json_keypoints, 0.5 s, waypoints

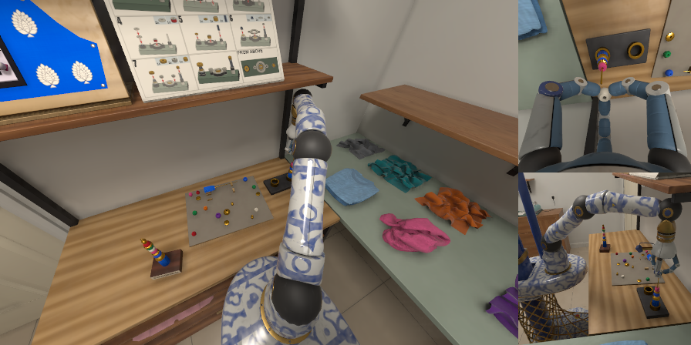R 551 -335 988, -1 0 -100, 64 77 0, 15, tips 0 -16 132, 13 7 132, -14 8 132. Base. Camera 14 114 1500, 65 -32 -70, -44 -90 0
{"arm": {"points": [552.0, -335.5, 1107.5, 540.1, -348.7, 987.5, 562.7, -321.4, 987.5], "thumb": [0.0, -15.6, 131.9], "index": [13.3, 7.3, 132.0], "middle": [-14.2, 8.0, 131.7]}, "base": [0.0, 0.0, 0.000]}

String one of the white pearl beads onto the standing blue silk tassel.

{"arm": {"points": [553.7, -340.1, 1107.0, 547.0, -348.3, 987.0, 560.1, -332.4, 987.0], "thumb": [0.0, -14.0, 130.6], "index": [9.7, 4.8, 129.6], "middle": [-10.7, 6.5, 129.6]}, "base": [0.1, 0.0, 0.000]}
